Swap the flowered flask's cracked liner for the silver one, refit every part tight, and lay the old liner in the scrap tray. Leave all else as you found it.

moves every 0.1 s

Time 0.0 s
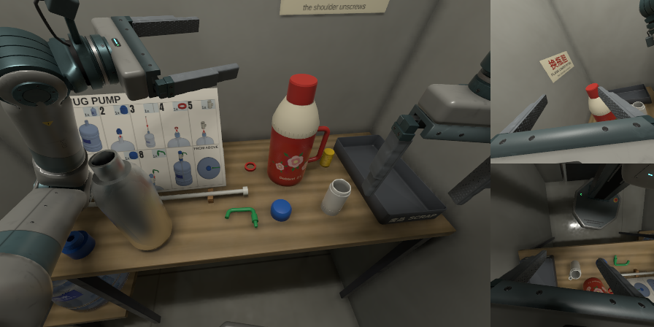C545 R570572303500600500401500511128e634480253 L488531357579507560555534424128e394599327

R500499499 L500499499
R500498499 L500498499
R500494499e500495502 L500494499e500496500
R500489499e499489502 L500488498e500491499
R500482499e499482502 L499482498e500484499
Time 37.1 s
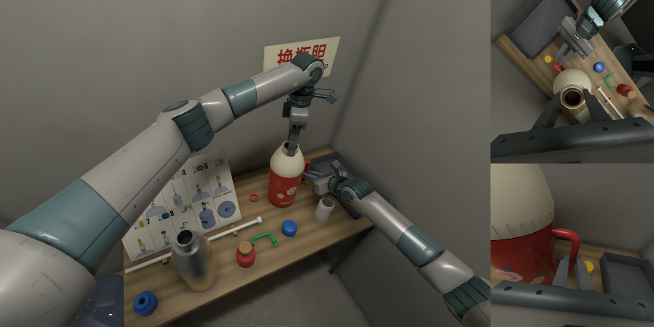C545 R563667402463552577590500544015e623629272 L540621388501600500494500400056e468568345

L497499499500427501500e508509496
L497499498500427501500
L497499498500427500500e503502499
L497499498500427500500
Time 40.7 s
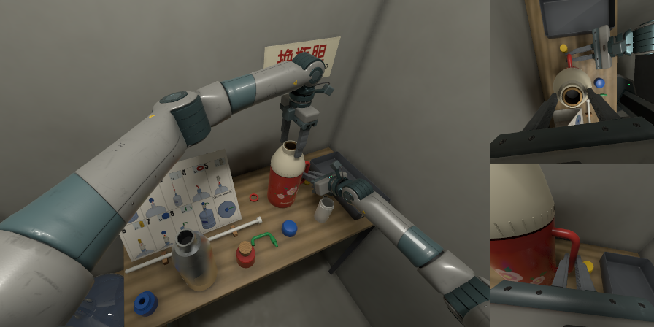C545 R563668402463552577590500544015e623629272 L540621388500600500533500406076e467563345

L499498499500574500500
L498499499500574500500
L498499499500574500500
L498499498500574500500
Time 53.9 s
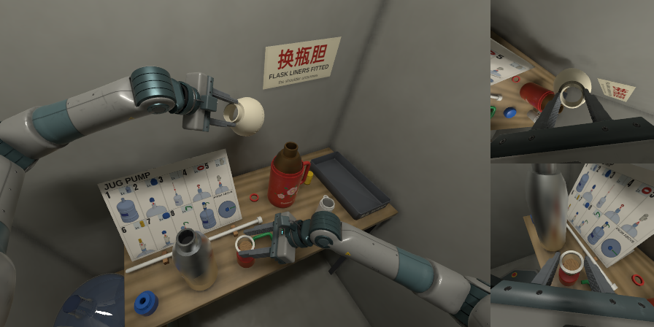C545 R499664323426565516521500598060e624629272 L492586389552558563511422561056e378570327

hold
R502503499
R503507500
R503511500
R503512500
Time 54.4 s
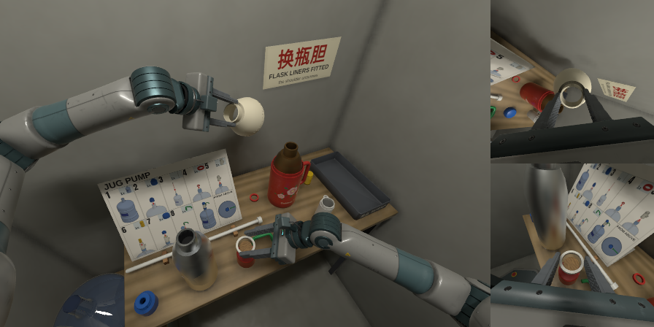C545 R500666323426565516521500598060e624629271 L492586389552558563511422561056e378570327

R502515499
R501517499
R500521499
R500524499
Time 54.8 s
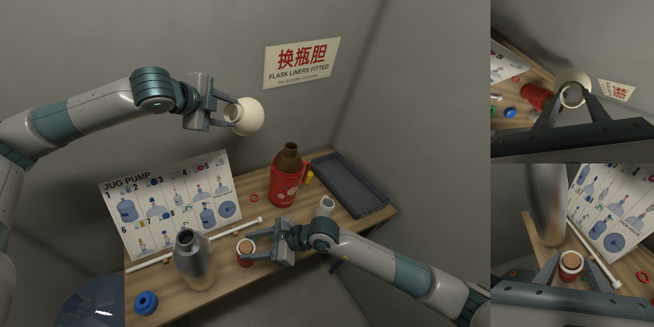C545 R500671323426565516521500598060e624631270 L492586389552558563511422561056e378570327

R500521499
R500517499
R500510498
R500505498500500500524
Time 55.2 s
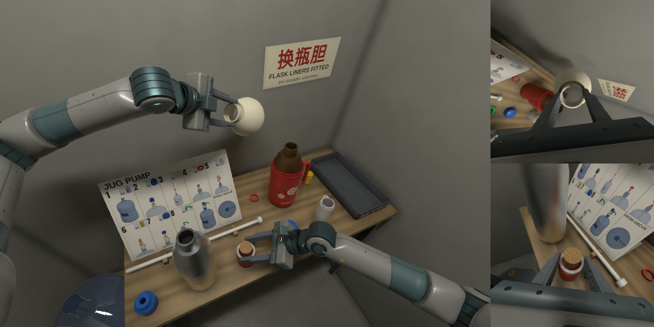C545 R500677323426565516521500598060e623632268 L492586389552558563511422561056e378570327

hold
hold
hold
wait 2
R507489498
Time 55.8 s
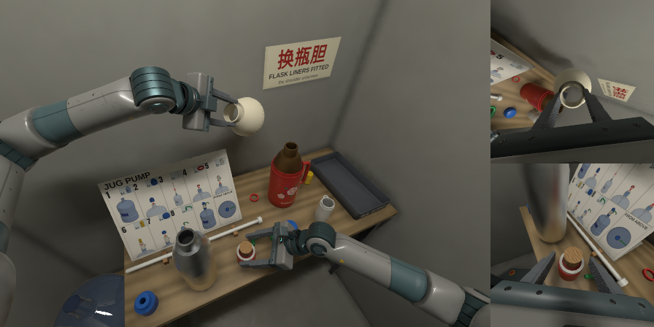C545 R500677323426565516521500598084e623632268 L492586389552558563511422561056e378570327

R514477497
R522459497500502500500e524478502
R527445498500504500497
R525434504501508501500
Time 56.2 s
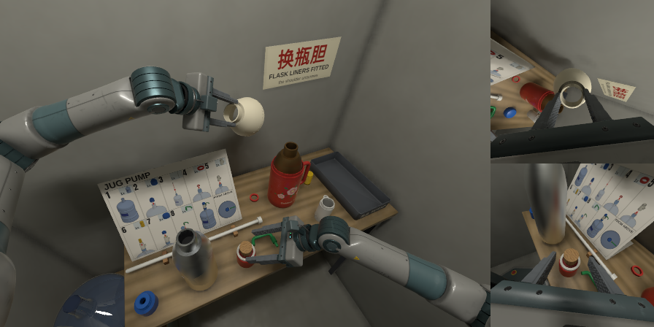C545 R507665323426565518523500597081e628628268 L492586389552558563511422561056e378570327

R522428510501511501500
R517425515501515502500
R515424519501517502497
R517427525501519502500e504484519
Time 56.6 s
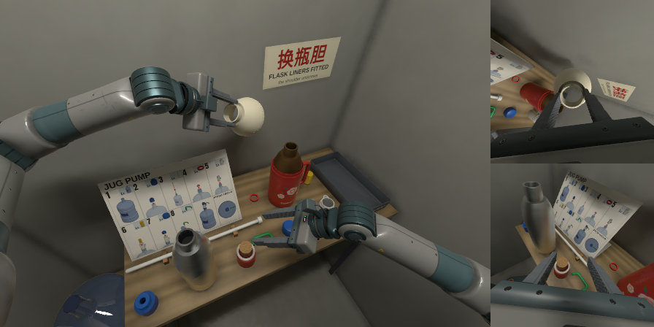C545 R512643327429564529538499593078e633622270 L492586389552558563511422561056e378570327

R521430532502520502500e503482522
R527437540502521503500e505480521
R533446548502521503500
R538458555502521503500
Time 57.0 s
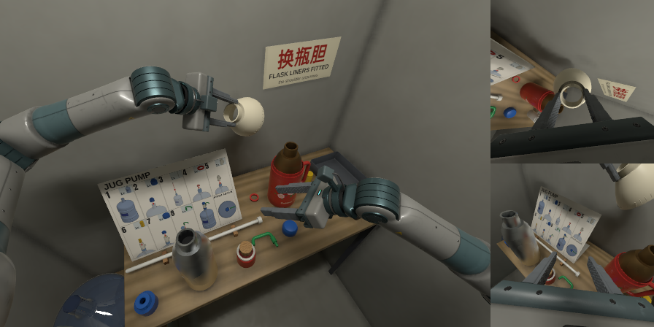C545 R521624340436562545557499582078e635616276 L492586389552558563511422561056e378569327

R542468560502520502500
R544477563502520502500
R546482565502519502500
R546486566502519502500
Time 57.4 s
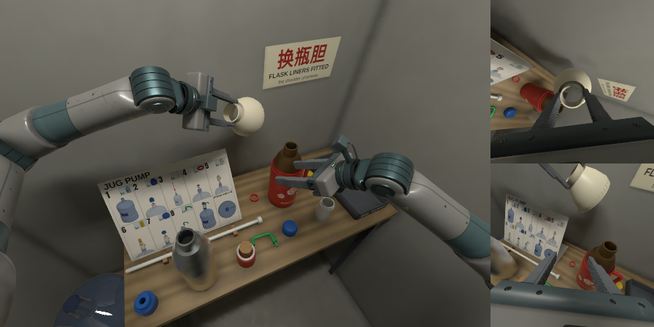C545 R534616359445560558573500569078e636612278 L492586389552558563511422561056e378569327

R545487563502518502500e500492508
R539489554502516501500
R531491542502512501500
R520494526501508501500
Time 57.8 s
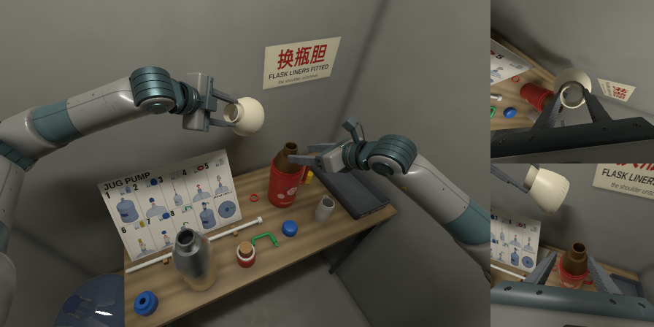C545 R545614376454558567582500557078e636610280 L492586389552558563512422561056e378570326

hold
R504498504501502500500
hold
hold
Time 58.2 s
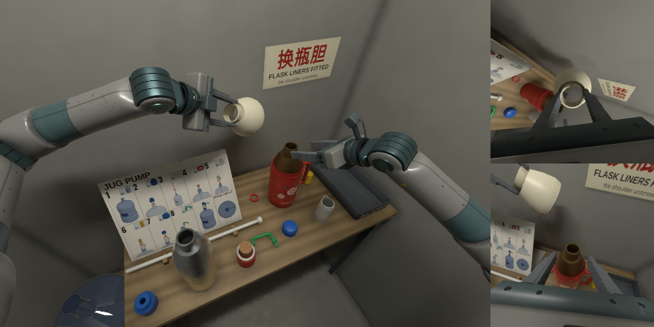C545 R547613378455557569584500554078e636610281 L492586389552558563512422561056e378570327

hold
R495505507
R490512514
R484519522
R481522526
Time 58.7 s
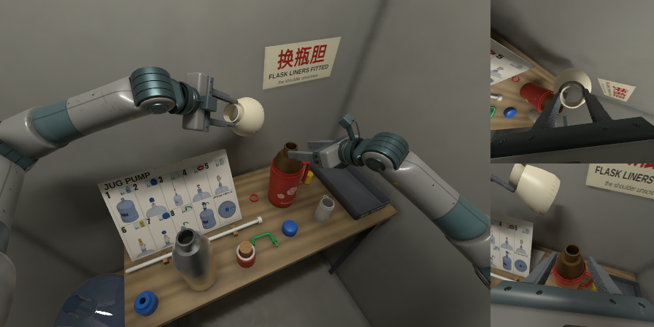C545 R545616382455557569584500554078e633612283 L492586389552558563512422561056e378570327

R482522526
R484519523
R489513515
R494506508
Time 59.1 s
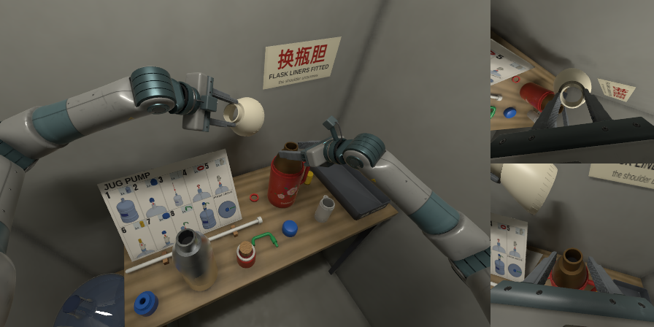C545 R540623389455557569584500554078e626615287 L492586388552558563511422562056e378570326

hold
hold
hold
R500499499500500500460
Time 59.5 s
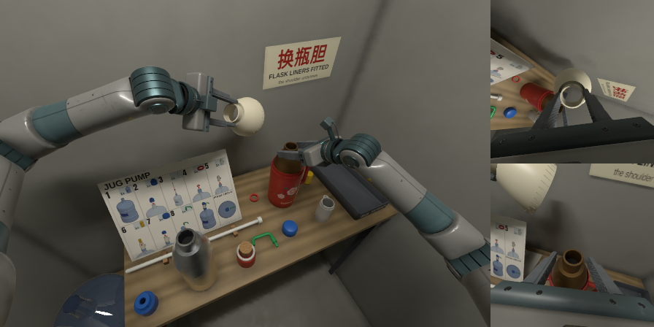C545 R539623390456557569584500554078e625616288 L492586388552558563511422561056e378570326

R500499499500500500460
R500499499500500500460
R500499498500500500490
R500498498500500500490
R500492498500500500490
R500483499
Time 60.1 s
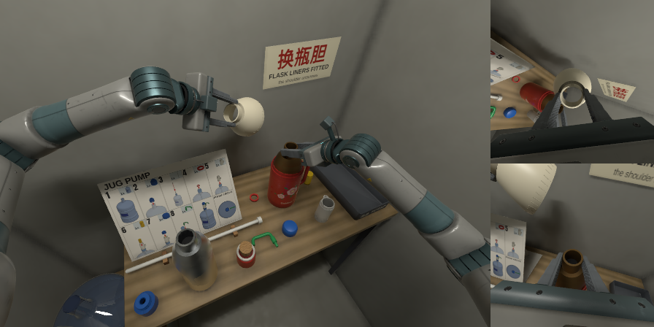C545 R539623390456557569584500554047e625616288 L492586388552558563511422561056e378570326

R500468499
R500453499
R500439498
R500430498e502465526
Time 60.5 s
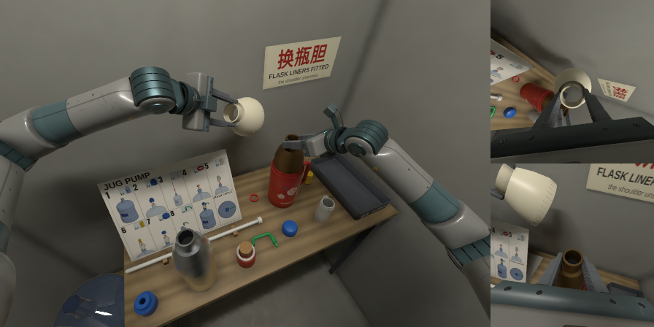C545 R539612390456558568584500554047e626610292 L492586388552558563511422561056e378569326

R500424498e501460529
R500423498e500458529
R500422498e497457529
R501422498e496456527
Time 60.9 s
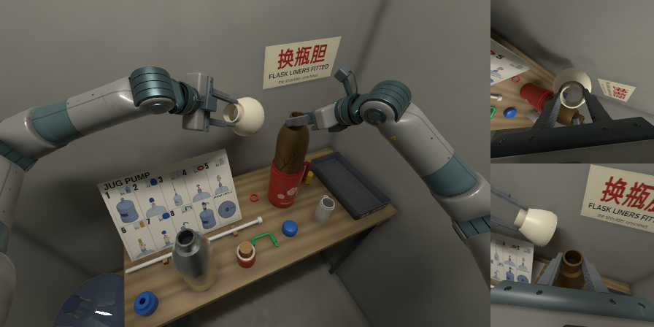C545 R539590390456558568584500554047e626597301 L492586388552558563511422562056e378569326

R503422499502500501500e497456524
R509426499503501501500
R527439500507502503500
R546455500510503505500
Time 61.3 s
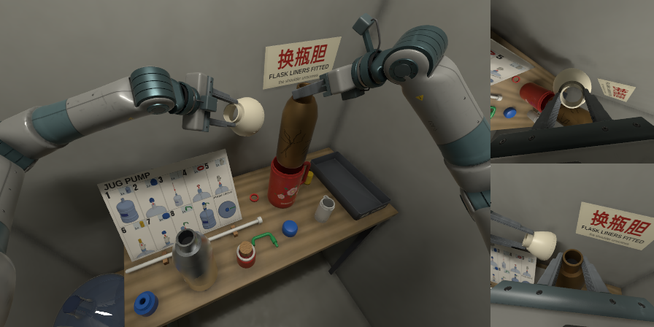C545 R542568390456557570584500554047e626584307 L492586388552558563511422561056e378570326

R563473501513503506500
R572486502514504507500
R574499503514504506500
R573509504514504506500
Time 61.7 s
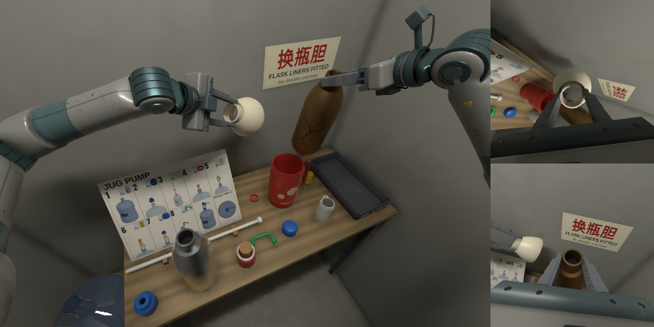C545 R561562392454543578586499551047e638588294 L492586388552558563512422561056e378569326

R571517504513504506500
R569522504513504506500
R567528504513505507500
R564532504514505507500
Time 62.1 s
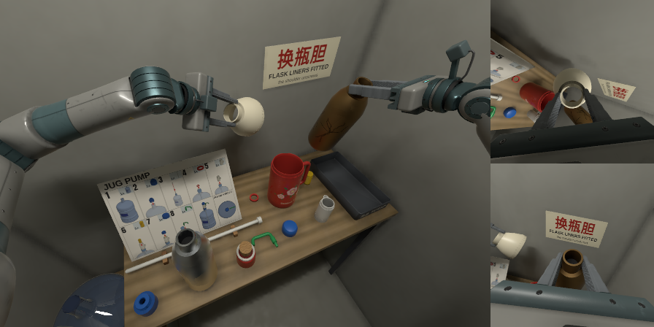C545 R583568394455528585588498547047e647597274 L492586388552558563512422561056e378569326

R559539504514505507500
R554544504514505507500
R547550503514505507500
R541554503515505507500
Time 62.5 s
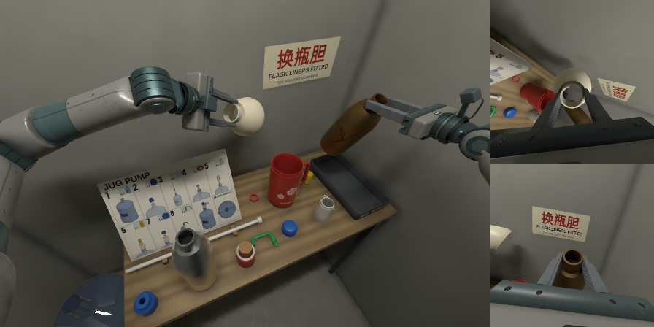C545 R600582395457513589590498543046e649606259 L492586388552558563512422561056e377570326

R535557502515505507500e479545474
R531559502514505507500e460562484
R530559502513505506500e439575493
R528559501513505506500e423579502
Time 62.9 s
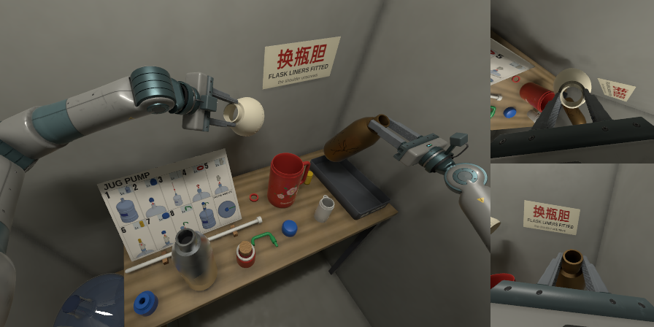C545 R610600397461496592592499539046e640622251 L492586389552558563512422561056e377569327

R524553500512504506500
R518543499510503505500
R510527498508502504500
R504513498
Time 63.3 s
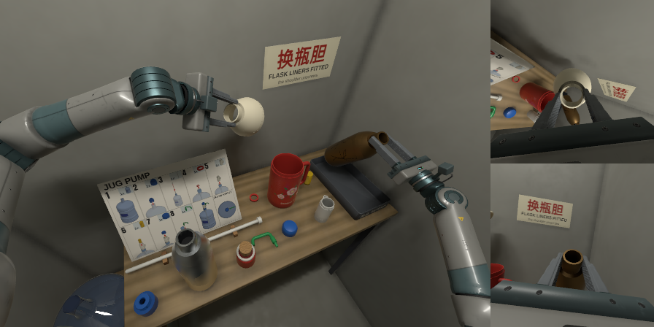C545 R618616397464485592593500536046e621639253 L492586388552558563512422562056e378570326

hold
hold
hold
hold
R499496499502500501500
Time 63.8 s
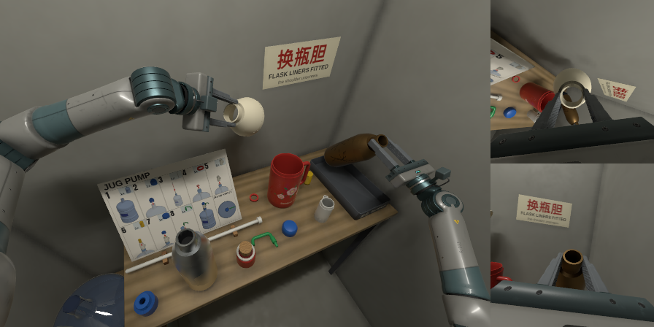C545 R618617397465484592593500535046e619641253 L492586389552558563512422561056e378570326

hold
R499499499
R498507501
R497517502
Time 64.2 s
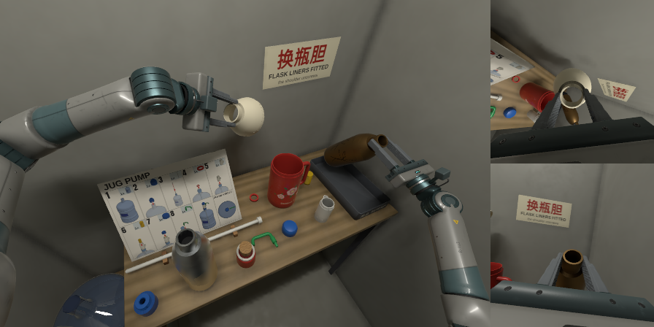C545 R618618397465483592594500535046e618641253 L492586389552558563512422561056e378570326

R496525504
R496528505
R497524504
R498518502
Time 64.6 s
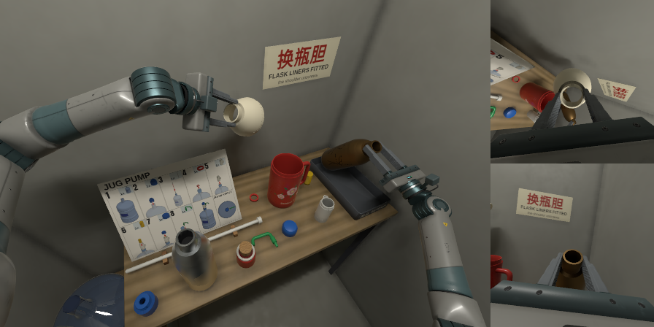C545 R617626399465483592593500536046e613644256 L492586389552558563512422562056e378570326

R499513500
R499508499
hold
R499500499502500500506
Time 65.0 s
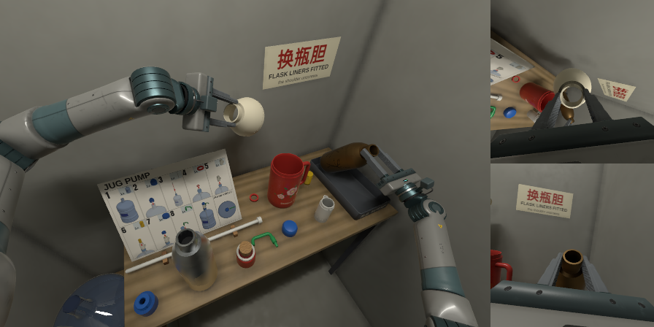C545 R617631399465483592594500535046e610645257 L492586388552558563512422561056e378570326

hold
R501501495501500500500
R503509487497500499500
R508518477492500497500
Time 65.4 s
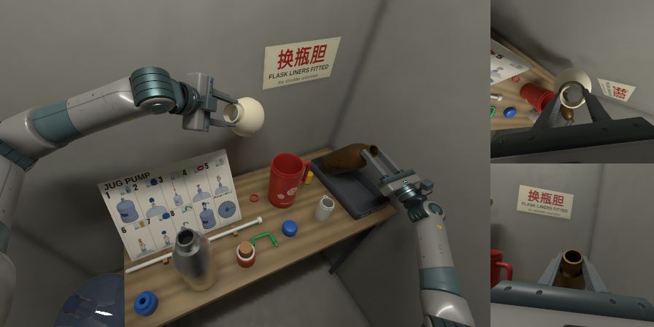C545 R617631399465482592593500535046e610645257 L492586389552558563512422561056e378570326

R511528468487500495500
R513536464482500494500
R512543465478500492500
R511547468474500490500
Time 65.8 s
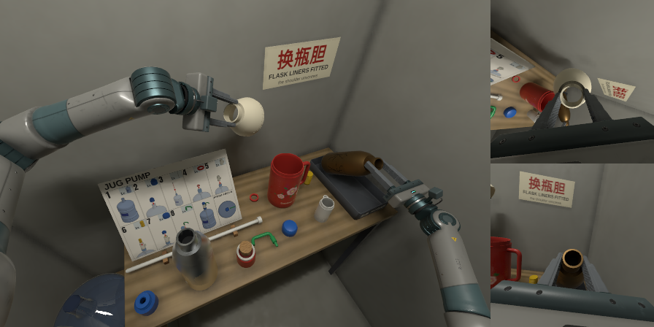C545 R621640389465498594594500535046e620642245 L492586389552558563511422561056e378570327

R509551472472500489500
R508554475472500489500e561449483
R507556478474500490500e547456495
R506557482477500492500e531468504
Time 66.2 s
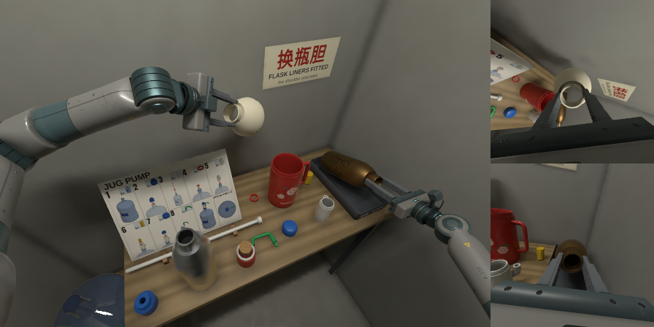C545 R623656382466528590594500535046e637629236 L492586389552558563512422561056e378570327

R505557486481500493500e515483510
R503555490485500495500e503495513
R502548494489500496500e495503514
R500538496493500497500e492507513
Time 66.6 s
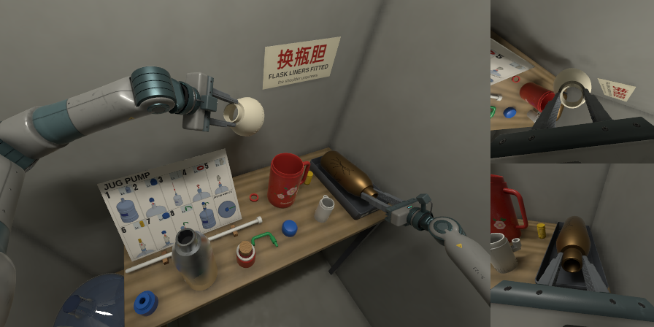C545 R625674378469545584594500535046e640625238 L492586389552558563512422561056e378570327

R500524497e493506510
R499512498497500498520e496503507
Re499501506
hold
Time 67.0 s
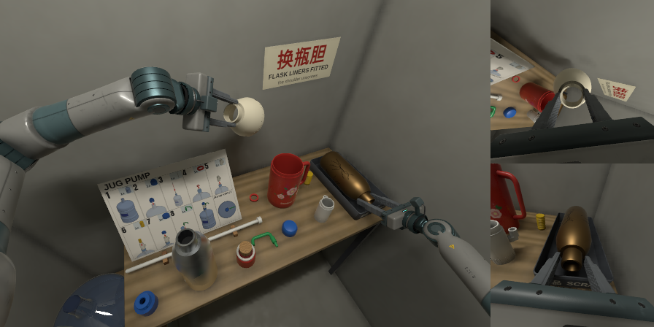C545 R625680378469549582594500535066e639627240 L492586389552558563512422561056e378570327

hold
hold
hold
hold
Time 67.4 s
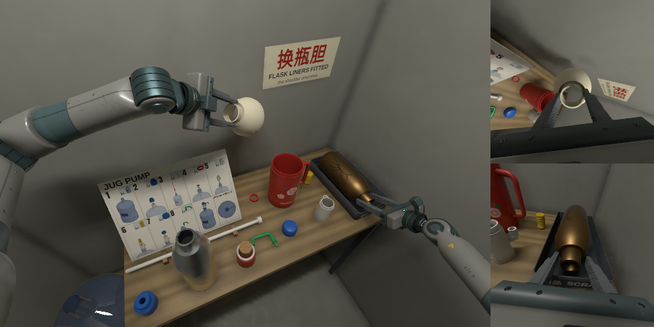C545 R625680378470550581594500535066e639627240 L492586389552558563512422561056e378570327

hold
hold
hold
hold
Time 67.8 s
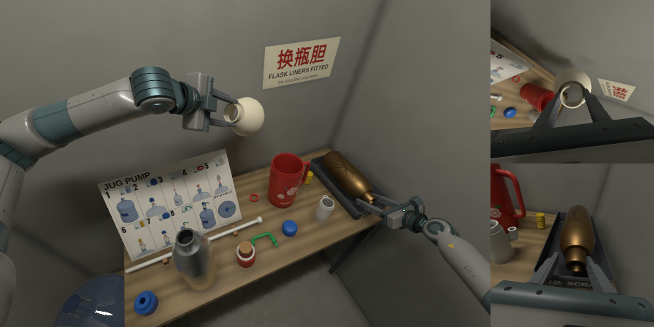C545 R625680378470550581594500535066e639627240 L492586389552558563512422561056e378570327

R499498499
R500493496
R502485489
R503472480500499500500
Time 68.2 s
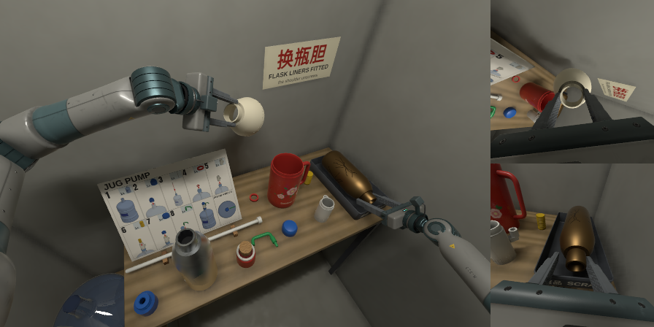C545 R625679377470550581594500535066e640626239 L492586389552558563512422561056e378570327

R501459470500498500500
R489451466499495500503
R471449467499491500500
R455450471499488500500
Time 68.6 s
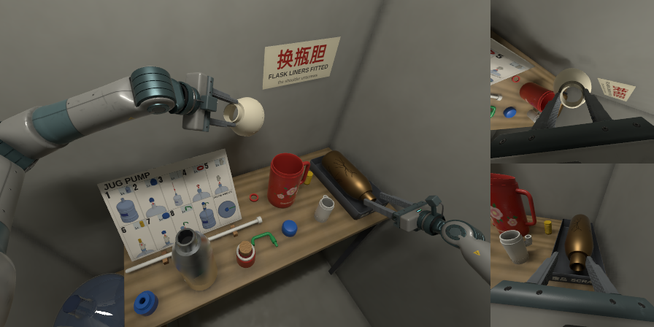C545 R623666368467550580592500538069e648616231 L492586389552558563512422561056e378570327

R445452474500486500500
R441453475500485499500
R439454475500485499500
R438455475499484499504
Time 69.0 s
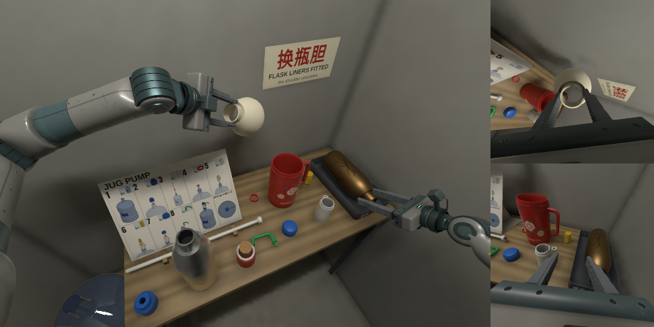C545 R607652361456551574586499551069e654607228 L492586389552558563512422561056e378570327

R437456474499484500500
R437458474499484500500
R435462473499484500500
R434464473500485499500
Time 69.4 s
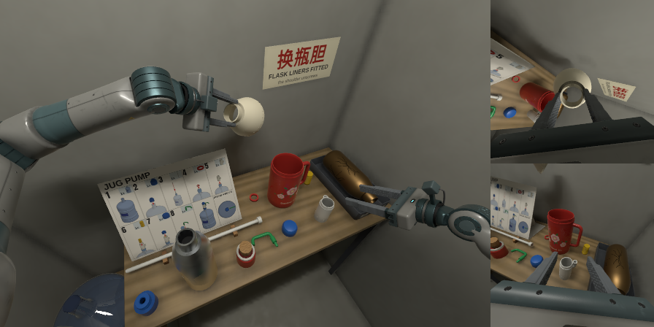C545 R588639353445552566576499564073e656603230 L492586389552558563512422561056e378570327

R432467472500485499500
R431470472500485499503
R430474471500484500500
R430478470499484500500
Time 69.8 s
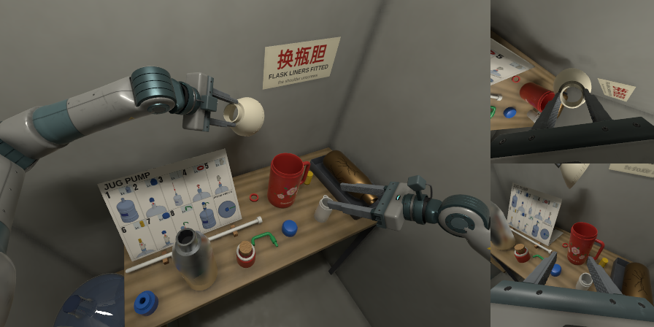C545 R567630345436553556566498576076e655605236 L492586389552558563512422561056e378570327

R429482470499484500500
R428484470499484499500
R428487470500485499500
R428489469500485499500
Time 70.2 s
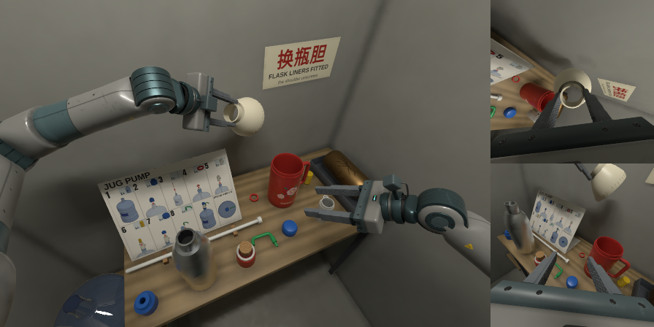C545 R545625336429554545552499585076e649613246 L492586389552558563512422561056e378570327

R428490469499485500500
R428490469499485500500
R428490469499485499500
R429491469500485499500
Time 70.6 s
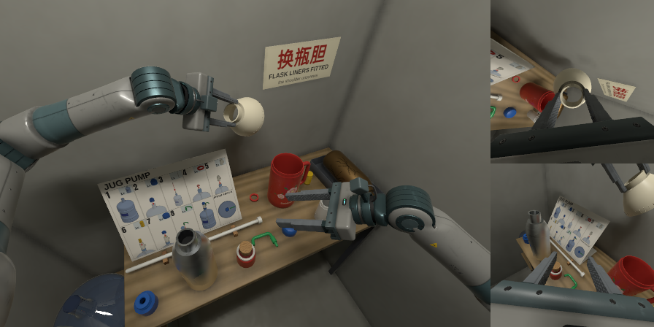C545 R524622327423554533538499592076e637622260 L492586389552558563512422561056e378570327

R429491469500485499500
R429490468500485499500
R429490468499485499500
R430490468499485499500
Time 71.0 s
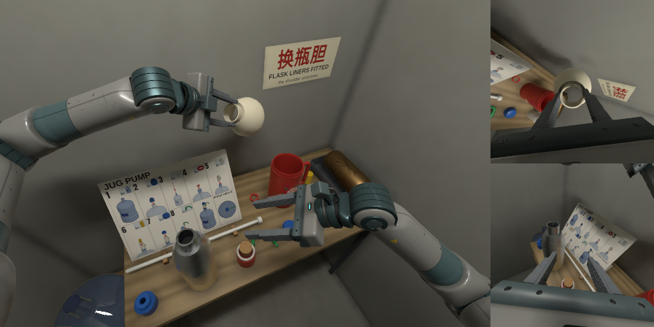C545 R502620318419555520524499597076e621629276 L492586389552558563512422561056e378570327

R431491469499485499500
R438492472499487499500
R449493476500489500500
R464494482500492500500
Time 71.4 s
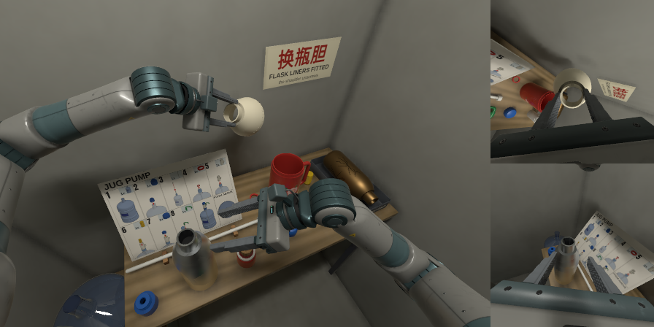C545 R482618310418556508509500600076e602632289 L492586389552558563511422562056e378570326

R480496489
hold
hold
hold
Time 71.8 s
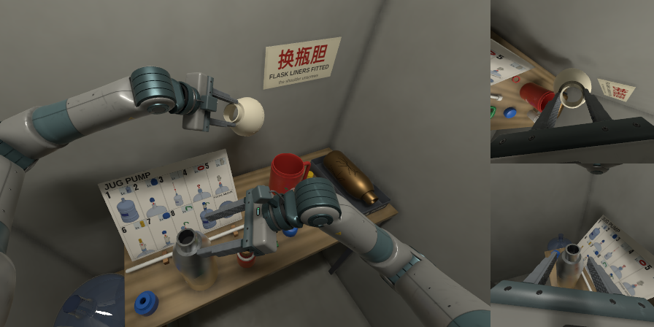C545 R477617307418556505505500600076e597633292 L492586389552558563511422561056e378570327

hold
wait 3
R502500498
hold
hold
